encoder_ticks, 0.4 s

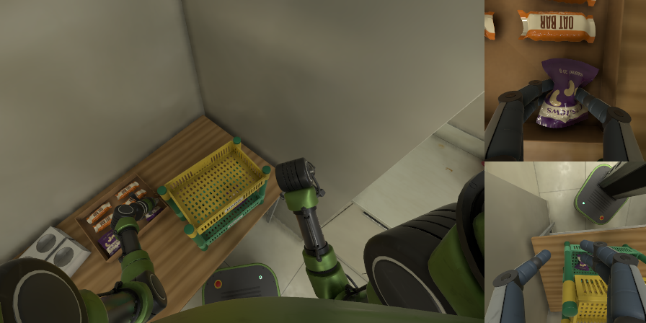R joints -12 -16 137 -35 -97 -130, 365 -224 318, -1 0 -100, -64 77 0, 44, tips 0 -31 146, 12 30 146, -12 30 147. L joints 28 0 69 47 -53 68, 484 374 27, 27 21 -94, 62 -79 0, 31, tips 0 22 145, 12 -23 146, -12 -30 146. Torso joints 831. Base. Camera 99 -9 1021, 50 -7 -86, -14 -99 0
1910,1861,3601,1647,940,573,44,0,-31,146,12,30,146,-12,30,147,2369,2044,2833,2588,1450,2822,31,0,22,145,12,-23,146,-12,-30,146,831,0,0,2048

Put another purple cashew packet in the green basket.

1910,1861,3602,1647,940,574,44,0,-32,146,12,31,147,-12,30,147,2372,2012,2947,2550,1391,2891,16,0,20,145,12,-20,146,-12,-28,146,831,0,0,2048
